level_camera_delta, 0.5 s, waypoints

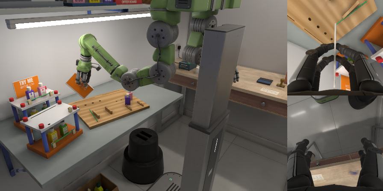R 643 551 1480, 0 100 0, -60 0 80, 126, tips 18 -74 147, 18 74 147, -18 74 147, -18 -74 147. L -342 471 1121, -23 97 11, -14 8 -99, 0, tips 18 6 146, 18 -7 146, -18 -7 146, -18 6 146. Base. Camera 677, 1 44 90, 100 -2 0

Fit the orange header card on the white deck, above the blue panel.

R499500500500500500500m500500500r500500500 L396487386533403471500t500478487i500533478m500532479r500469479 B500500500
